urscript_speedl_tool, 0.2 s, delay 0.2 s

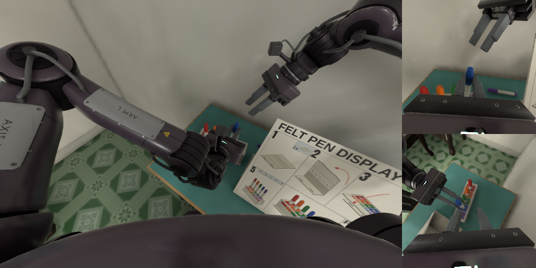R 162 306 329, -54 84 -1, -2 0 100, 38. L 114 375 288, 51 26 82, 85 0 -53, 16. Base. Camera 536, 0 81 59, 100 0 0

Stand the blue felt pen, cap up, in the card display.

speedl(in_tool([-0.021, -0.006, -0.016, 0.04, -0.52, 0.39]), a=5) # right
rq_move(187) # right
speedl(in_tool([-0.099, 0.002, 0.023, 0.00, 0.00, 0.00]), a=5) # left
rq_move(255) # left
set_base([0.000, 0.000, 0.00])
